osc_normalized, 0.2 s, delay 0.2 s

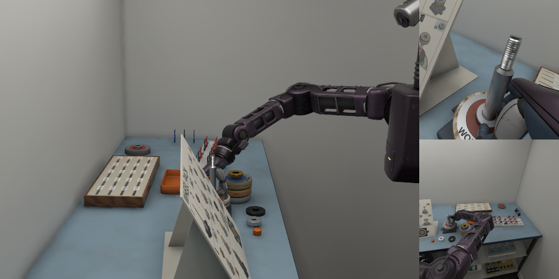R 575 -17 955, -20 42 -88, 90 43 0, 19, tips 14 17 90, 14 60 91, 5 37 56, -8 34 51, -18 33 46. Base. Camera 369 1329 1492, 15 -95 -26, -99 -16 2

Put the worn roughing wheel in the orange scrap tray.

[-0.001, -0.004, 0.207, 0.000, 0.000, 0.000, 0.90, 0.000, 0.000, 0.000, 0.000, 0.000, 0.000, 0.000, 0.006, -0.006, 0.000, 0.005, -0.011, -0.002, 0.006, -0.010, 0.000, 0.000, 0.000]
